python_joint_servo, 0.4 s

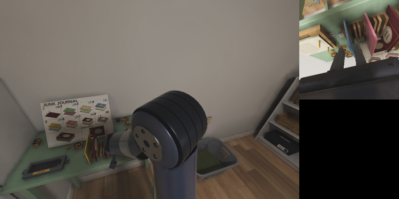R joints -23 19 113 -50 23 73, 487 108 132, 60 -7 -80, 12 99 0, 25. Torso joints 498. Base. Camera 22 119 696, 78 -33 -53, -39 -92 0
arm.servo_j([-0.397, 0.330, 1.975, -0.881, 0.394, 1.274])
arm.gripper.move(0.025)
torso.move(0.498)
base.move(0.000, 0.000, 0.000)

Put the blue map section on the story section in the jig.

arm.servo_j([-0.368, 0.430, 1.944, -1.011, 0.338, 1.391])
arm.gripper.move(0.000)
